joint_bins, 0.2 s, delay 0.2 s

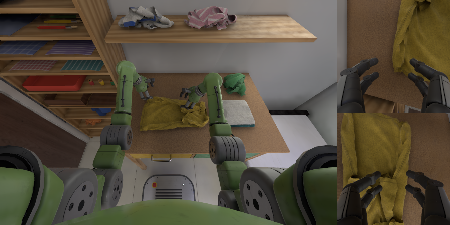R joints 1 -10 81 32 61 -109 33, 584 -98 892, 22 44 -87, 97 0 24, 55, tips 18 -36 146, 18 35 147, -18 35 146, -18 -36 146. L joints 0 9 56 47 56 -116 40, 645 125 915, 29 -29 -91, -96 -1 -30, 69, tips 19 43 146, 18 -42 146, -18 -43 146, -18 42 146. Torso joints 681. Base. Head 0 57. Camera 104 0 1514, 54 0 -84, 0 -100 0

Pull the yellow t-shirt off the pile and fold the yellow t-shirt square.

127 133 120 124 126 132 125 107 128 127 128 128 131 128 128 130 129 128 127 128 128 128 128 128 128 128 128 140 128 128 128 128 128 128 128 128 128 128 128 128 128 128 128 128 128 128
